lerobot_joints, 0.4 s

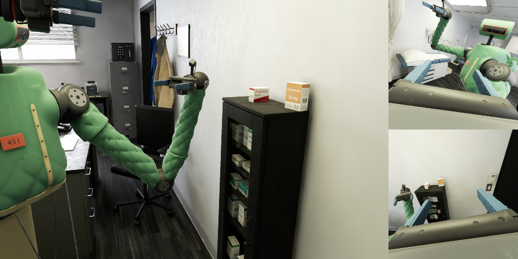R joints 77 37 -23 135 -111 75 29, 567 -84 1649, 64 76 -11, 77 -62 16, 110. L joints 30 27 33 125 -37 99 -11, 446 396 1443, -20 -98 3, -98 20 3, 100. Torso joints 813. Camera 1036 -561 1591, -42 86 -28, 90 44 1
{"right_j1.pos": 76.7, "right_j2.pos": 37.3, "right_j3.pos": -22.8, "right_j4.pos": 134.8, "right_j5.pos": -110.7, "right_j6.pos": 74.8, "right_j7.pos": 28.8, "right_grip.pos": 100, "left_j1.pos": 30.0, "left_j2.pos": 27.4, "left_j3.pos": 33.1, "left_j4.pos": 125.3, "left_j5.pos": -37.2, "left_j6.pos": 98.6, "left_j7.pos": -10.6, "left_grip.pos": 91, "t1.pos": 813.4}

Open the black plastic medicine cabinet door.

{"right_j1.pos": 76.8, "right_j2.pos": 37.2, "right_j3.pos": -22.8, "right_j4.pos": 134.8, "right_j5.pos": -110.7, "right_j6.pos": 74.8, "right_j7.pos": 28.8, "right_grip.pos": 100, "left_j1.pos": 26.1, "left_j2.pos": 16.7, "left_j3.pos": 25.6, "left_j4.pos": 122.1, "left_j5.pos": -20.6, "left_j6.pos": 103.7, "left_j7.pos": -11.9, "left_grip.pos": 86, "t1.pos": 813.1}
